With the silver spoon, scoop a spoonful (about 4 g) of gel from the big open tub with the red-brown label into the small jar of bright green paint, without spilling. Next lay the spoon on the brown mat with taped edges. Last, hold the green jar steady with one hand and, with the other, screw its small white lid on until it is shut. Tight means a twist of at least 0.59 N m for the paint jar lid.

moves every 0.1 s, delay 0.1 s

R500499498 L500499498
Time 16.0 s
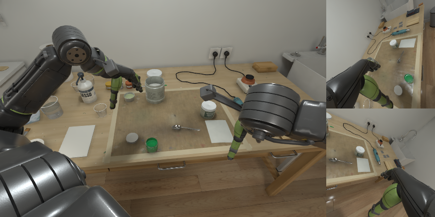C543 R554591314500600500563500578096t515488623i521606624m504606625r487607622l472604602e603542252 L471582353499600500437500422096t515512623i521394624m504394625r487393622l472396602e400578308

R500502499 L500501498
R500508499e499509501 L500508499e500510500
R500517498e499518501 L500517499e500519500
R500523498e499524501 L500523498e500524499
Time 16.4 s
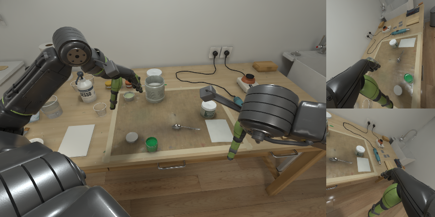C543 R555595317500600500563500578096t515488623i521606624m504606625r487607622l472604602e603546255 L472587356499600500437500422096t515512623i521394624m504394625r487393622l472396602e401582310

R500524499e500524501 L500524498e500525498
R500523499e499522501 L501522499e500523499
R500521498e499521501 L501519499e500521500
R501516498e499519500 L500515499e500519501
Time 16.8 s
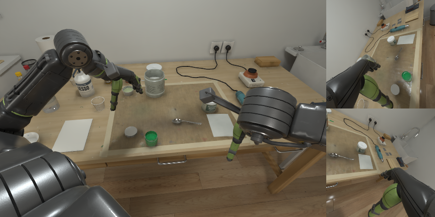C542 R552594317500600500563500578096t515488623i521606624m504606625r487607622l472604602e601545255 L470586356499600500437500423096t515512623i521394624m504394625r487393622l472396602e398581311

R501508499e499513500 L500508498e500513502
R500501499
hold
hold
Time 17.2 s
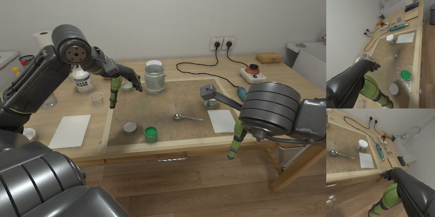C542 R552589312500600500563500578096t515488623i521606624m504606625r487607622l472604602e600541250 L469581352500600501437500423096t515512623i521394624m504394625r487393622l472396602e398577307

hold
hold
Lm500502500
Li498500500m500519499r500511501l500502501
Li496500500m500544485r500542494l502524507
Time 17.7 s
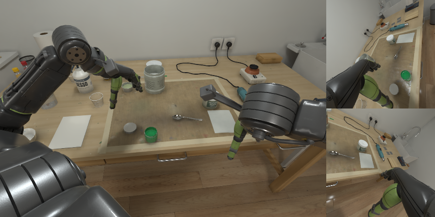C542 R552589315500600500563500578096t515488623i521606624m504606625r487607622l472604602e600541253 L469581354499600500437500422096t515512623i521394624m504400625r487396622l472396603e398577309

Li495500500m501554462r502563467l506554496
Lm502539457r503549448l507560468
Li498500500m502516470l505537455
Lm501504488r501503481l501510466
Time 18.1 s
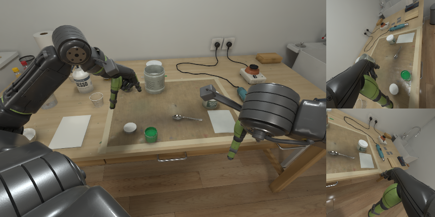C542 R552589315500600500563500578096t515488623i521606624m504606625r487607622l472604602e600541253 L469581354499600500437500422071t515512623i516396624m506456581r490460574l479462576e398577309

Lm500501494l500500486
Lt500499500i500501500m500500496r500500495l500499494
L502500500t500488501i500511501m500500497
L504502501500499500500t500485501i500513501
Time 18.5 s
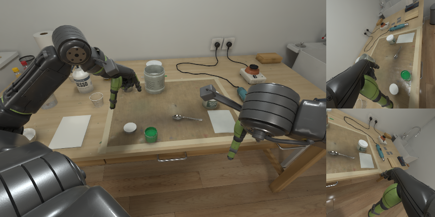C542 R552589315500600500563500578096t515488623i521606624m504606625r487607622l472604602e600541253 L469581354500600500437500422069t515511623i515396624m506456575r490460568l478462561e398577309

L507506503501497501500t500487499i500515495
L511509505501495501500t500489493i500514487
L516512507501494501500t501487484i501513484
L520516509501493501500t501490485i501510489
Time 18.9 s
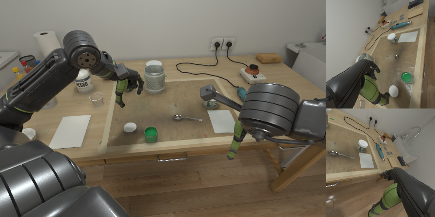C542 R552589315500600500563500578096t515488623i521606624m504606625r487607622l472604602e600541253 L474585357498600501442500418035t516489617i516420613m506456575r490460566l479461560e398572312

L522518510501492501500t501490489i501510495
L523519511501491501500t501490496i501509499
L524519512501491501500t501488499
L524520512501490501500i501505500
